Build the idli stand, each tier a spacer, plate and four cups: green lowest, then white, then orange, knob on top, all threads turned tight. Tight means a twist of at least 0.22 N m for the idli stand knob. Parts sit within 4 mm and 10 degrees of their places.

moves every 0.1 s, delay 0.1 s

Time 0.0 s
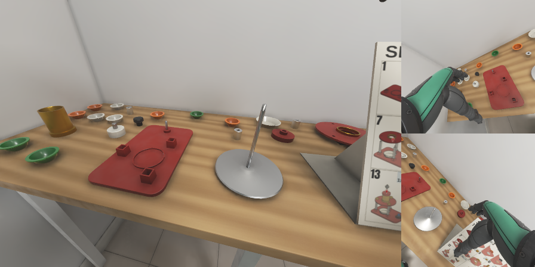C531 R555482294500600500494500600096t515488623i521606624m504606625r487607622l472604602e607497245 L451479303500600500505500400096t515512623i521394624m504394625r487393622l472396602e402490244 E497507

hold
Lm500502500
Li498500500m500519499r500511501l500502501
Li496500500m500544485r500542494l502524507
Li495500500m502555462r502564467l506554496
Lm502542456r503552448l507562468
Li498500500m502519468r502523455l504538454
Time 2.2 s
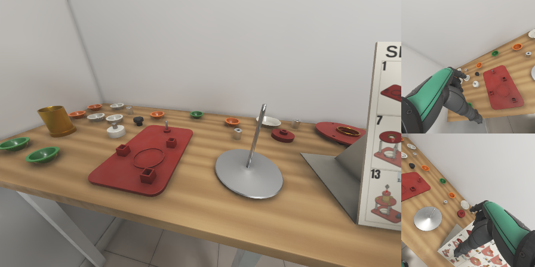C531 R555481294500600499494501600072t515488623i516605624m506544575r490540568l479539560e607497245 L451478303500600500505500400071t515512623i516395624m506457574r490460566l479461560e403490244 E497507

R500477496r500500498e501479496 L501477495e503487508
R500474496501500500500e499477498 L501474496501500500500e505482505
R500471498e497474498 L500471498e507479503
R500474500e497475498 L499474500e506479501
R500477501e498477498 L500477501e504479499
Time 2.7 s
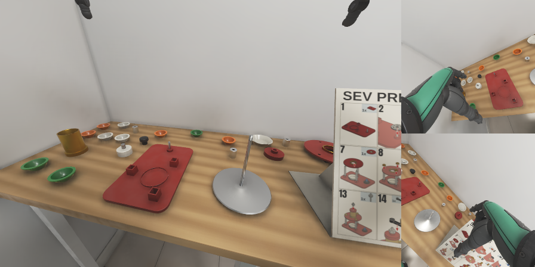C526 R555484301500600501494499600072t515488623i516605624m506544575r490540566l479539559e606502252 L451481309501600502505502400071t515512623i516395624m506457574r490460566l479461560e405498256 E497507

R500479500e499479498 L500479501e503479497
R500480500e499480498 L500480500e502480497
R500480500e499480498 L500480500e502481498
R500479501e499479498 L500480500e503480497
R500481501e499481498 L500481501e502481497
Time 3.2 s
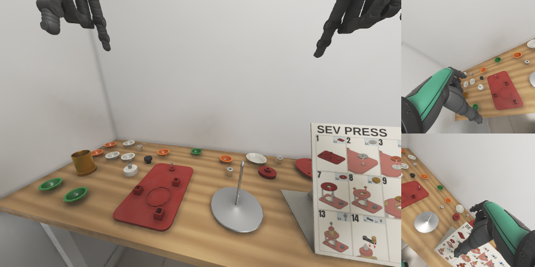C522 R554489309500600501494499600072t515488623i516605624m506544575r490540566l479539559e605507260 L450486318501600501505501400071t515512623i516395624m506457574r490460566l479461560e406504263 E497507

R500481501e499482499 L500482501e503482498
R500481501e499481498 L500481501e503481498
R500481501e498480498 L500481501e503481498
R500481501e498481498 L500481501e503481498
R500481501e497481499 L500481501e504482499
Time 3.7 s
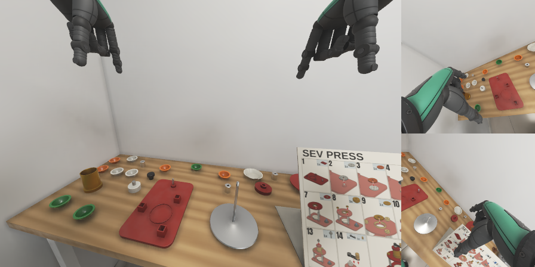C518 R554493317500600501494499600072t515488623i516605624m506544575r490540566l479539559e603511266 L450490325501600501506501400071t515512623i516395624m506457574r490460566l479461560e407508268 E497507

R500482502499500500500e497482500 L500483502499500500500e504483499
R500486502e499484500 L500486502e502484499
R500492503e501489499 L500492503e499488498
L500498502e499495500
R500500501
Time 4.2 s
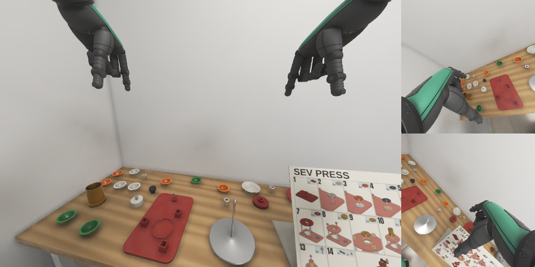C515 R553499324500600500494500600072t515488623i516605624m506544575r490540566l479539559e602515271 L450495332500600500506500400071t515512623i516395624m506457574r490460566l479461560e408511273 E497507

hold
hold
L500498499
hold
R499499499
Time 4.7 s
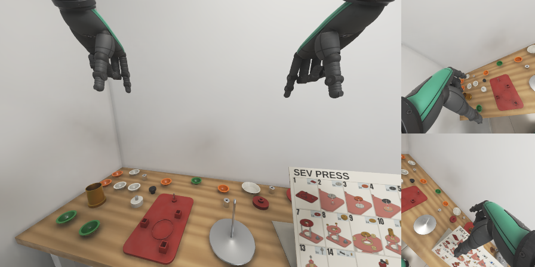C515 R553499324500600500494500600072t515488623i516605624m506544575r490540566l479539559e603515271 L449496332501600500506500400071t515512623i516395624m506457574r490460566l479461560e408512273 E497507

R496501500499499502500
R492504500499498504500
R489506500499497506500e503503499
R486507499498496508500e505502496
R482508498497495510500e505502496
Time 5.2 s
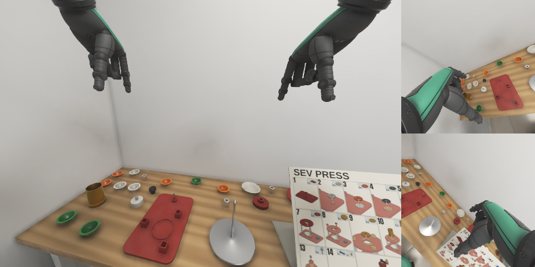C515 R549501324493600498491502600072t515488623i516605624m506544575r490540566l479539559e603515271 L449495332501600500506500400071t515512623i516395624m506457574r490460566l479461560e408512273 E497507

R479509497496494513500e506505497
R475510495494493515500e507507497
R472510493492493518500e507506496
R470509490490494521500e509508494
R469507487488495524500e510510494
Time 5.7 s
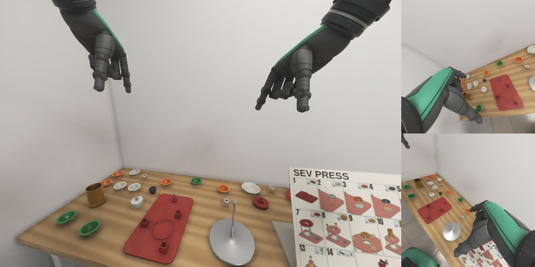C515 R536506321469594485479508597072t515488623i516605624m506544575r490540566l479539559e606518269 L449496332501600500506500400071t515512623i516395624m506457574r490460566l479461560e408512273 E497507

R468504484485496526500e509510495
R468500482482496528500e510510493
R469494481478498531500e511511491
R472487481475499533500e511511491
R476481483471500534500e510512492
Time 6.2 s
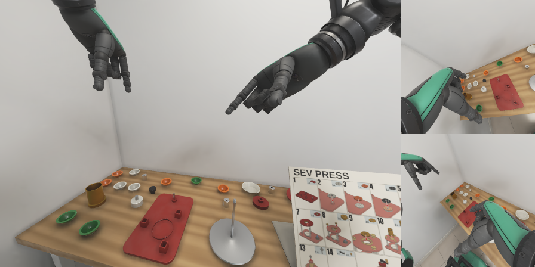C515 R518504311431559458465524591072t515488623i516605624m506544575r490540566l479539559e611523266 L449495332501600500506500400071t515512623i516395624m506457574r490460566l479461560e408511273 E497507

R482473487468501536500e510510490
R489467494466503536500e510512490
R496462501464504536500e509510490
R503461508463504536500e508510491
R510460516462504536500e507508491
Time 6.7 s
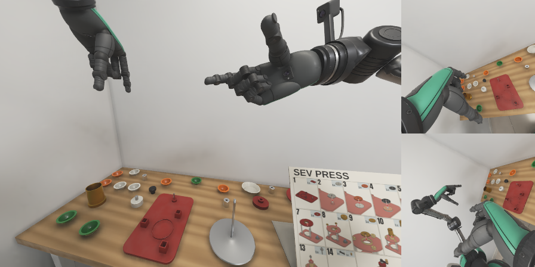C515 R511486307416479450446545571072t515488623i516605624m506544575r490540566l479539559e616528261 L449495332500600500506500400071t515512623i516395624m506457574r490460566l479461560e408512273 E497507

R516463524461505534500e506507492
R522467532459506533500e505506493
R527473538457506532500e504505494
R530481543454505531500e503505496
R532489546451503531500e502503497
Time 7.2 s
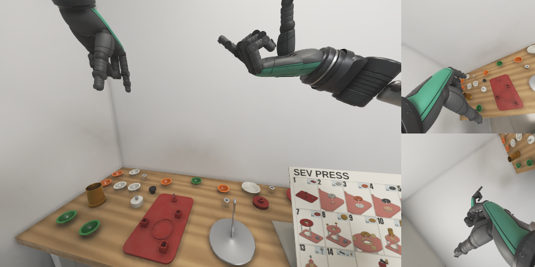C515 R523467325447415500423548542072t515488623i516605624m506544575r490540566l479539559e619531257 L449495332501600500506500400071t515512623i516395624m506457574r490460566l479461560e408511273 E497507

R534497547448501532500e502500496
R534505545445498533500
R532513539442495536500
R528518530441493539500
R521523520441491541500e500495497
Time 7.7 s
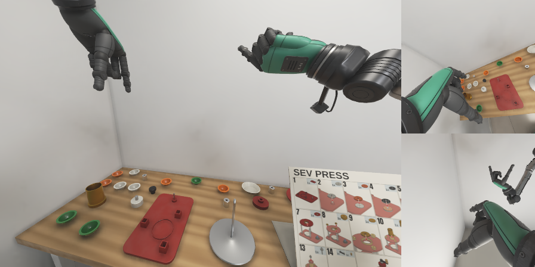C515 R541470351493439579401516504072t515488623i516605624m506544575r490540566l479539559e620532256 L449495332501600500506500400071t515512623i516395624m506457574r490460566l479461560e408512273 E497507

R514523509442491541500
R507522498444491540500
R499522488446491538500
R496521481449492536500e499492497
R494520476450494532500
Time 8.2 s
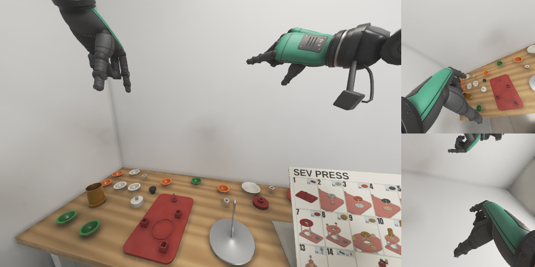C515 R545486352490533594415448509072t515488623i516605624m506544575r490540566l479539559e620529255 L449495332501600500506500400071t515512623i516395624m506457574r490460566l479461560e408512273 E497507

R494519472451496528500
R496521470452497523500
R501524471454499518500e501497495
R507529475457502513500e502498493
R513532480461505507500e502499494
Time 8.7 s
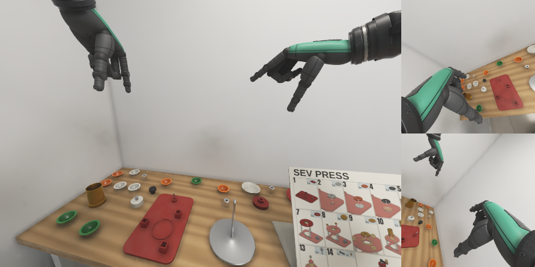C515 R543500335460583540440444556072t515488623i516605624m506544575r490540566l479539559e620527253 L449495332501600500506500400071t515512623i516395624m506457574r490460566l479461560e408511273 E497507

R518536485466506502500e502500495
R521537490471506498500e502501496
R523537493476506496500e502502496
R522533495480506495500e502502496
R519528496484505495500e502502496
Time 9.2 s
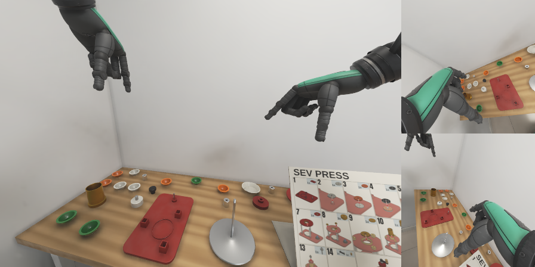C515 R553519327462592497449482584072t515488623i516605624m506544575r490540566l479539559e621528250 L449495332501600500506500400071t515512623i516395624m506457574r490460566l479461560e408511273 E497507

R516522496488504495500e501501498
R512516497492502496500e501501498
R507510498495501498500
R503505499497501499500
hold
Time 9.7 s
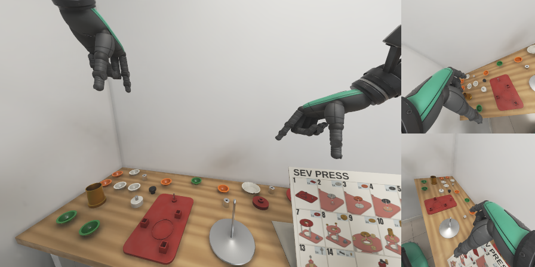C515 R560528324466593483453499588072t515488623i516605624m506544575r490540566l479539559e622529249 L449495332500600500506500400071t515512623i516395624m506457574r490460566l479461560e408512273 E497507

hold
hold
E501507
E504529
E507559
E510583
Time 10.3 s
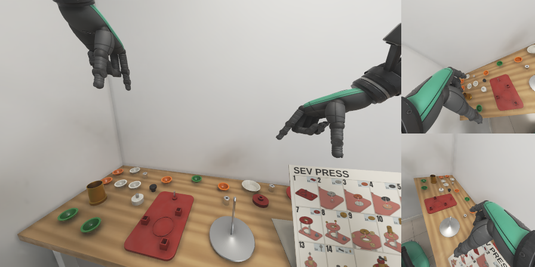C517 R560528324467593482454500589072t515488623i516605624m506544575r490540566l479539559e622528248 L450495332501600500505500400071t515512623i516395624m506457574r490460566l479461560e408511274 E497509

E511589
E509571
hold
hold
hold
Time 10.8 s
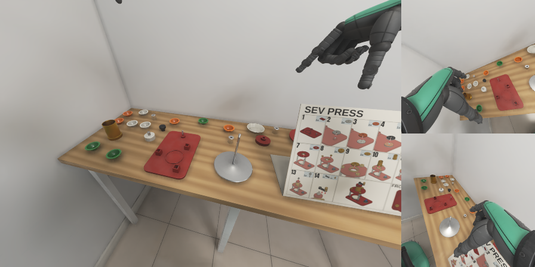C539 R565519323466593484458500591072t515488623i516605624m506544575r490540566l479539559e623520244 L455486336501600500501500400071t515512623i516395624m506457574r490460566l479461560e410502279 E500531

hold
hold
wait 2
B500498499
B501492497
B502483493
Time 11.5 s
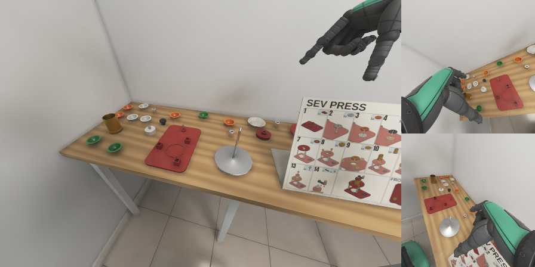C540 R565519323466593484458500591072t515488623i516605624m506544575r490540566l479539559e623519244 L455486336501600500500500400071t515512623i516395624m506457574r490460566l479461560e411502279 E500532

B503473490
B504464486
B505457483
B505450480
B505445478
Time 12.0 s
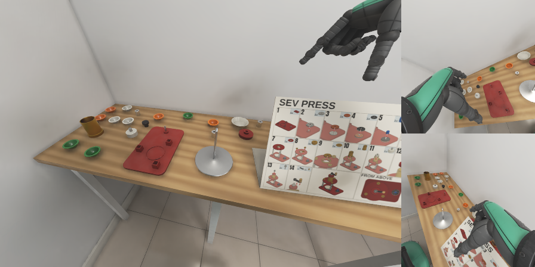C540 R565519323466593484458500591072t515488623i516605624m506544575r490540566l479539559e620519244 L455486336501600500500500400071t515512623i516395624m506457574r490460566l479461560e408502279 E500532

B506441477
B506438475
B506436474
B506436474
B506437475
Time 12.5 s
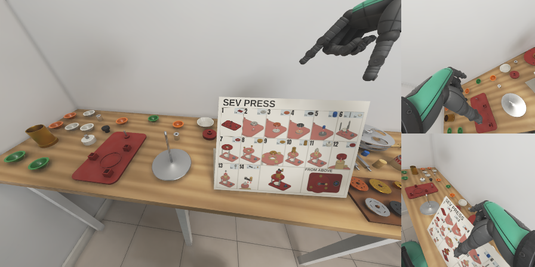C540 R565519323466593484458500591072t515488623i516605624m506544575r490540566l479539559e619519244 L455486336501600500500500400071t515512623i516395624m506457574r490460566l479461560e406502278 E500532

B506440476
R499499499 B506444478
B505449480
B505455483
B504463485
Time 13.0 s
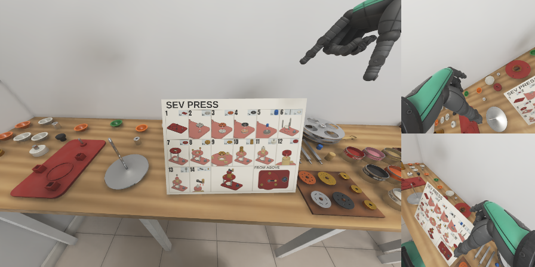C540 R565519323466593484458500591072t515488623i516605624m506544575r490540566l479539559e620519244 L455486336500600500500500400071t515512623i516395624m506457574r490460566l479461560e407502279 E500532

B503472489
B502481492
B501490496
hold
hold
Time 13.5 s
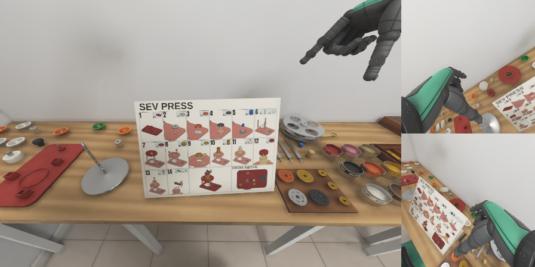C540 R565519323466592484458500591072t515488623i516605624m506544575r490540566l479539559e622519244 L455485336500600500500500400071t515512623i516395624m506457574r490460566l479461560e410502280 E500532

hold
hold
hold
R508507506500504500500t500503501i500497501 Lt500497501i500503501
R515515514500509500500t500509501i500492501 Lt500491501i500508501
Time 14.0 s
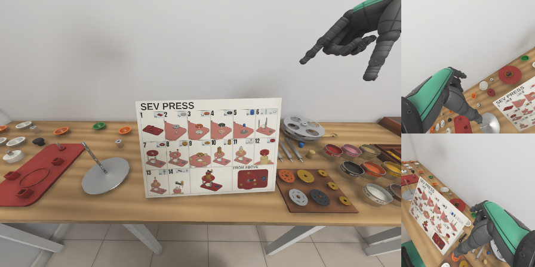C540 R565519323466593484458500591072t515488623i516605624m506544575r490540566l479539559e623519244 L455486336500600500500500400071t515512623i516395624m506457574r490460566l479461560e410502280 E500532

R523526523500514500500t500511501i500489501 Lt500489501i500511501
R530533529500517500500t500512500i500488500 Lt500488500i500512500
R536539533500519500500t500511500i500487500 Lt500488500i500513500
R537542534500520500500t500512500i500487500 Lt500488500i500513500
R537543535500521500500t500514500i500487500 Lt500486500i500513500
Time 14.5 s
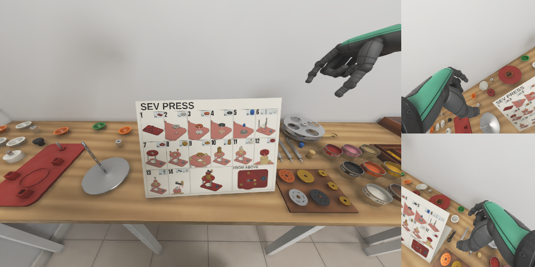C540 R579535337463593494485501599047t515504624i516587625m506544575r490540566l479539559e625525242 L455486336501600500500500400046t515495624i516413625m506457574r490460566l479461560e410502280 E500532

R537544535501522500500t500513500i500489500 Lt500497500i500502500
R537544535501522500500i500495500 Lt500494500i500505500m500500499r500500499l500499499
R537544535500522500500t500502500i500497500e497500508 L500501501t500498500i500504500m500499500r500500499l500499500
R536543536500522500500t500502500 L500511505500500499500r499500500e492503497
R536542536501522499500t500501500i500497500m500500499 L501523512500500498500t500497500m500500501r500500501e485506494
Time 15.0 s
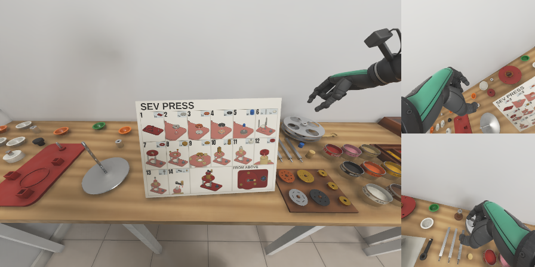C540 R598558355463592507523502597027t515518624i516575625m506544575r490540566l479539559e625528244 L455486336501600501500501400030t515485624i516423625m506456574r490460565l478461559e410502280 E500532

R535543537501521499500t500506499i500492499m500500497r500501498l500501498 L501537519500500496500i500502500e481514496
R535542537501521500500t500501500i500499500m500499500r500501500l500501500 L503549525500501495500t500493499i500507499m500500498r500500498l501500498e482524501
R533540536500519500500m500500501l500500501 L504557529500501495500t500499500i499500500m500500499r500500499l501501500e485530505
R530537534500517499500i499504501r500500501 L505560531500500495500t500495500i500504500l500500499e488532506
R522527527501513499500 L505560530500500495500t500501501i500497501m500500501r500500501l500500501
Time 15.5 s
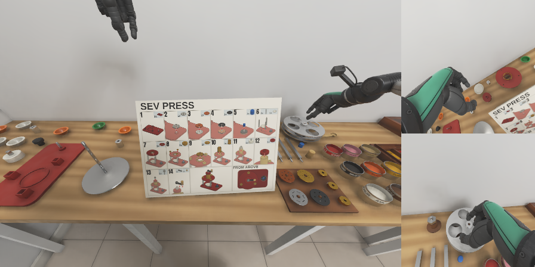C540 R617579374468593519555502584023t515520624i516573625m506543574r490541566l479539559e620527257 L457509348507600500500500400024t515481624i515427625m506456573r490460565l479461559e402511279 E500532

R515518518501509500500 L505560529500500495500t500501500i500498500
R508508510501505500500 L505559529500500494500
L506560529500500494500
L505561530500500494500
L505561530501500495500
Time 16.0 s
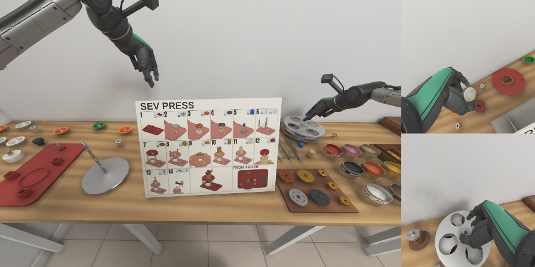C540 R622586381471593523564501577025t515520624i515575626m506544574r490540566l479539560e615529266 L460540364517599500499500400026t515482624i515425625m506456574r490460566l479461560e399527282 E500532

L505560531501500495500
L505560531501499494500
L505560531500499494500
L504560531500500495500e515523507
L503556529501500495500e517520508
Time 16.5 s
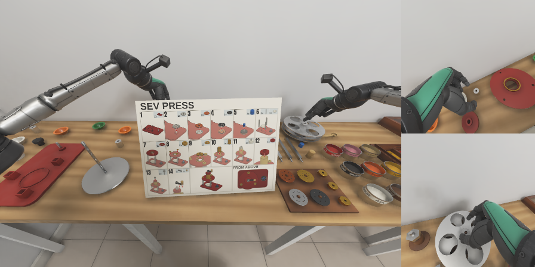C540 R622586381471593524564501577025t515520624i515575626m506544574r490540566l479539560e615529266 L463572380526596499500499400026t515482624i515425625m506456574r490460566l479461560e403542286 E500532

L502550527501499495500
L501540521501499496500
L500527515
L499513508501500499500
hold
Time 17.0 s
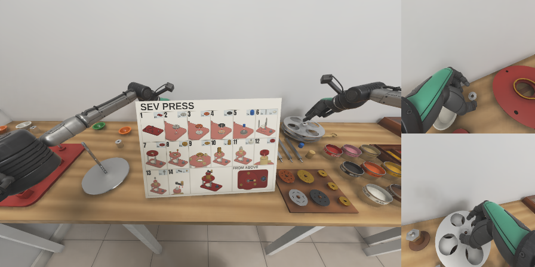C540 R622587381471593524564501577025t515520624i515575626m506544574r490540566l479539560e614529266 L464594391532595500500500400026t515482624i515425625m506456574r490460566l479461560e412551289 E500532

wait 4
L500499500
hold
hold
L500499500
hold
hold
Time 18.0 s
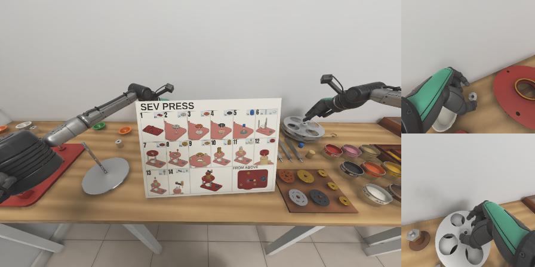C540 R622587381471593524564501577025t515520624i515575626m506544574r490540566l479539560e614529266 L464594392533595500500500400026t515482624i515425625m506456574r490460566l479461560e413552290 E500532

R500503495 L500511499500500499500
R501507491499500499500 L500523498
R501511493 L500527498
R500512497 L501520499
R500514499 L500512499
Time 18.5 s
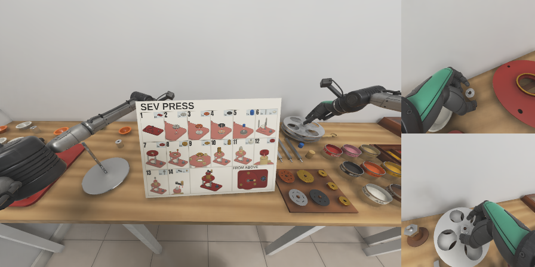C540 R622590379472593523564501577025t515520624i515575626m506544574r490540566l479539560e616529264 L464602391533594500500500400026t515482624i515425625m506456574r490460566l479461560e413555289 E500532

R501512500
R500508500
hold
L500499500
hold
hold
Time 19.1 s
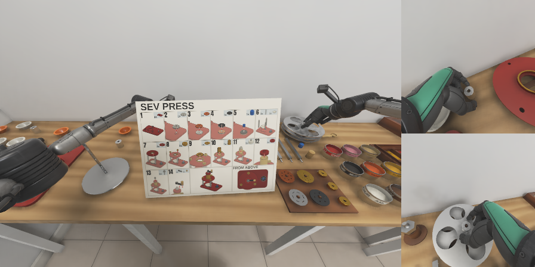C540 R622594379472593523564501577025t515520624i515575626m506544574r490540566l479539560e615531265 L464604391533594500500500400026t515482624i515425625m506456574r490460566l479461560e413556289 E500532

hold
hold
R500498500
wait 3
R500501499t500506500i500493500 L500500499500501500500t500494500i500504500
Rt500512500i500487500 L499499499500502500500t500489500i500510500
Rt500504499i500496499 L499499499t500488500i500511500
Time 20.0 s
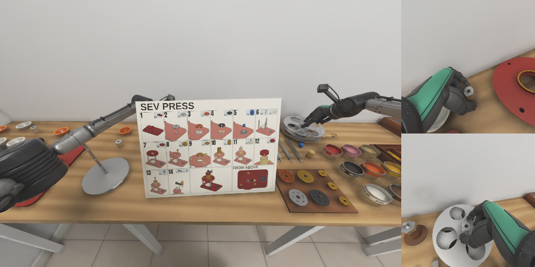C540 R622594379472593523564501577023t515521624i515573626m506544574r490540566l479539560e615531265 L464604391533594500499500400025t515481624i515426625m506456574r490460566l479461560e413556289 E500532

R500500500t500508499i501492498m500500498r500500498l500500498 Lt500493500
Rt501510497i502490496m500500497r500500497l501500497 Lt500497499i500503499r500500499l500500499
Lt501493498i501507498m500500497r500500497l500500498
Ri501490498m500500497r500500497l501501497 Lt501490497i501509497l501500497
R500498500i501491498m500500497r500500497 Lm500500497r500500497
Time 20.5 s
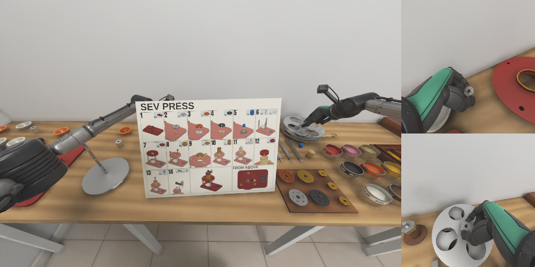C540 R623595378472593523564501577010t515529624i516565624m506544572r490540564l479539557e615531265 L464604391533594500498500400011t515471624i516434625m506456573r490460565l478461559e413556289 E500532

R500491500m500500497l501500498 Lt500490498i501510498m500500497r500500497l501499498
R500482500t501510498i501490498m500500497r500500497l500500498 L500498500m500500497l501500498
R500475499 L500488499m500500497r500500497l500500498
R498472498500499500500m500500497r500501497l500500498 L500476497m500500497l500500498
R492466496500497500500 L500461489500503500500m500500497r500499497l500500498e486484497
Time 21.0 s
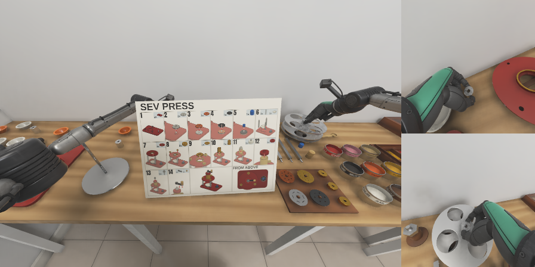C540 R622589379472593523564501577010t515529624i515565625m506544568r490540560l479540554e616530264 L464603391533594499498500400010t515470624i515435625m506456568r490460561l479460555e413556288 E500532

R483458494500494501500m500500497r500501498l500501498 L501453479500508500500e480481494
R472453490500492500500 L502449467500514500500m500500497r500499498l500499498e475483489
R463451488500491500500 L505451458499518500500e475486487
R457452487500490500500i502489497m500501498r500501499l500501499e502486491 L508456456499518500500e478488487
R454455487500490501500e500485493 L510461459499517500500m500499499r500499499l500499499
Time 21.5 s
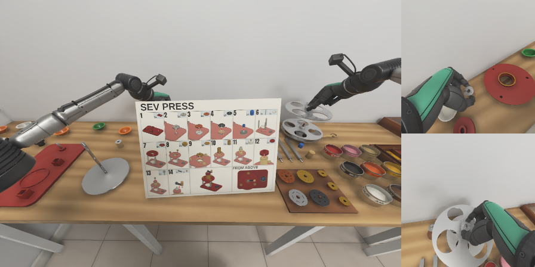C540 R612568375469593520556501583010t515529624i515565625m507544564r490541557l478541552e618524259 L465580378532594494481500402010t515470624i515435625m506456564r490459557l478459552e403548284 E500532

R453456487500490501500 L509469468499514500500
R453458486499491500500r499501499 L507478478499510499500
R453458485499491500500 L504489489r499499499
R453458484500491501500 L501495497500502500500
R457460483500491501500e495485499 L500499499
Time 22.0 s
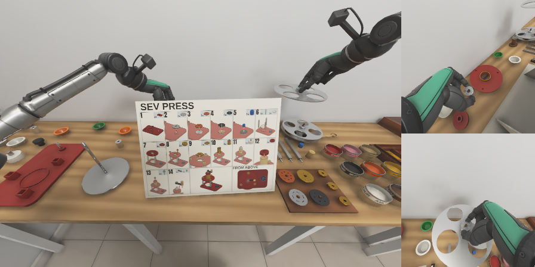C540 R588545368466593514541501591010t515529624i516565625m507545562r490543556l478542551e617517257 L469566364531594487462500408010t515470624i515435625m506455563r490458556l478458551e397544281 E500532

R463465482500492500500
R472473485500493500500
R481482489499495500500
R491490494t503510498i501490497
R497496498
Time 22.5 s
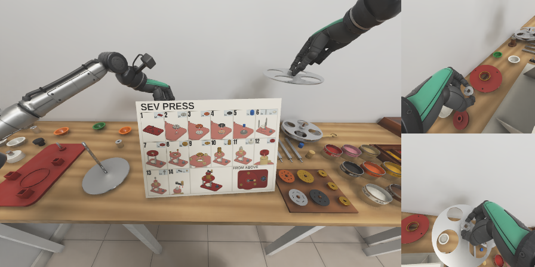C540 R571530360464593509529501596010t515529624i516564625m507545562r490543556l478542551e615511257 L469566364531594487461500408010t515470624i515435625m506455563r490458556l478458551e398544281 E500532

hold
hold
B500503500
B500510500
B500521500
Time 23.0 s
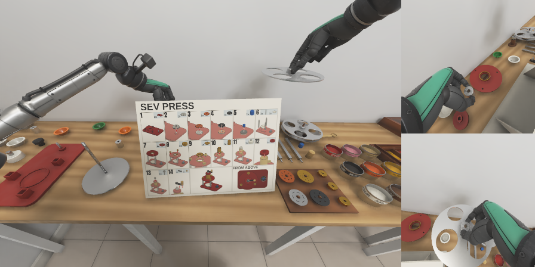C540 R570529359464593509528502596011t516529624i515564625m507545562r490543556l478542551e614511257 L469566364530594487461500408010t515470624i515435625m506455563r490458556l478458551e397544281 E500532

B500531500
B500541499
B500549499
B499556499
B499560499
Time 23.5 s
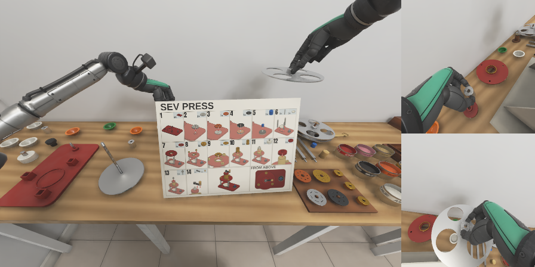C540 R570529359464593509528502596011t516529624i515564625m507545562r490543556l478542551e614511257 L469566364530594487461500408010t515470624i515435625m506455563r490458556l478458551e397544281 E500532

B500562499
Rt500511497 B500562499
B500560500
B499556499
B500550499
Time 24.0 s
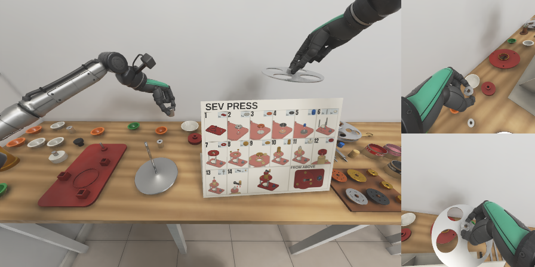C540 R570529359464593509529502596010t515529624i515564625m507545562r490543556l478542551e615511257 L469566364531594487461500408010t515470624i515435625m506455563r490458556l478458551e398544281 E500532

B500543499
B500534500
B499523500
Rt503510497 B500512500
hold
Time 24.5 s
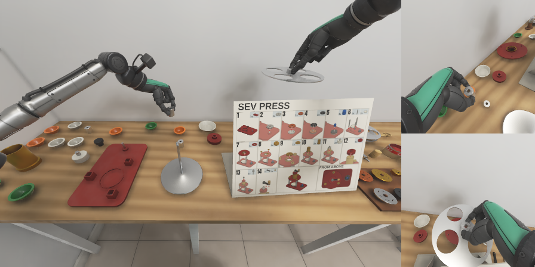C540 R570529359465593509529502596010t514529624i515564625m507545562r490543556l478542551e616511257 L469566364531594487461500408010t515470624i515435625m506455563r490458556l478458551e399544281 E500532

hold
R503500500500499501500
hold
hold
hold
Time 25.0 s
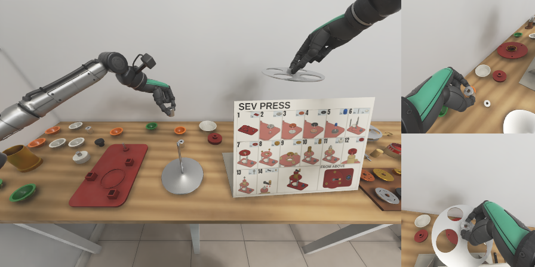C540 R570529359464593508528502596010t516529624i515564625m507545562r490543556l478542551e614511257 L469566364530594487461500408010t515470624i515435625m506455563r490458556l478458551e397544281 E500532

hold
hold
L501491495
L500482488500501500500
L502478475500503500500
